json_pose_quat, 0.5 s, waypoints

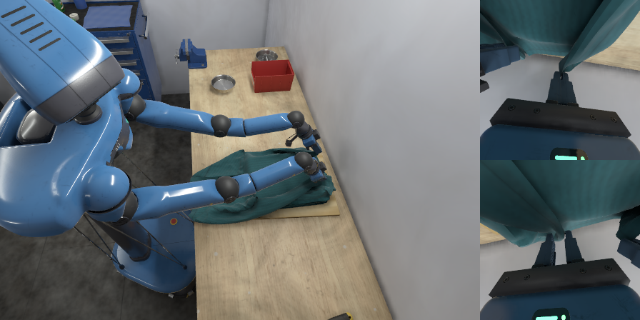R 863 -34 969, 61 13 -78, -8 99 10, 23. L 873 84 1006, 60 -19 -78, 19 98 -10, 2. Base. Camera 373 -624 1991, 11 57 -81, 99 -14 3
{"right": {"position": [0.863, -0.034, 0.969], "rotation": [0.326, -0.023, 0.943, 0.061], "gripper": 0.023}, "left": {"position": [0.873, 0.084, 1.006], "rotation": [0.322, 0.072, 0.941, -0.079], "gripper": 0.002}, "base": [0.000, 0.000, 0.000]}

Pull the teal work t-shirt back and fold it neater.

{"right": {"position": [0.842, -0.048, 1.009], "rotation": [0.323, -0.067, 0.943, 0.042], "gripper": 0.031}, "left": {"position": [0.873, 0.081, 1.004], "rotation": [0.324, 0.069, 0.940, -0.079], "gripper": 0.005}}
